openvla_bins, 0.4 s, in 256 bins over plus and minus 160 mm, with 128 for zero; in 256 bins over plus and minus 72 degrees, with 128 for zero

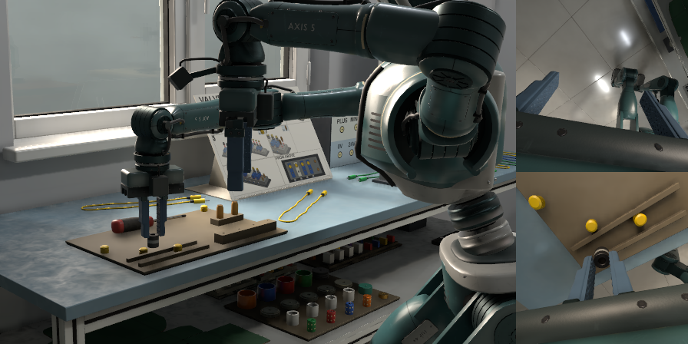R -202 112 1429, -2 98 21, 88 -8 46, 20. L -25 1 1043, -1 98 21, 8 -20 98, 110. Base. Camera 475, 1 -98 -21

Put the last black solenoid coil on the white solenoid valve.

147 55 135 127 128 127 0 128 128 128 128 128 128 255 128 128 128
